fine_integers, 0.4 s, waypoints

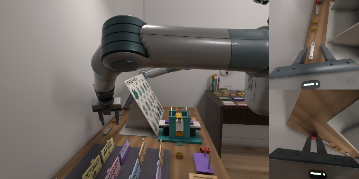R 818 -286 27, 39 38 -84, -69 72 0, 20. L 731 84 52, 26 -53 -81, -90 -45 0, 60. Camera 281 793 363, 39 -90 -17, -92 -39 -3
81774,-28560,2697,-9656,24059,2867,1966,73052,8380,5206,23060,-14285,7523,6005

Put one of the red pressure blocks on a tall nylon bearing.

74969,-33062,7074,-16251,20914,4753,0,73018,8367,5241,23062,-14287,7528,6005
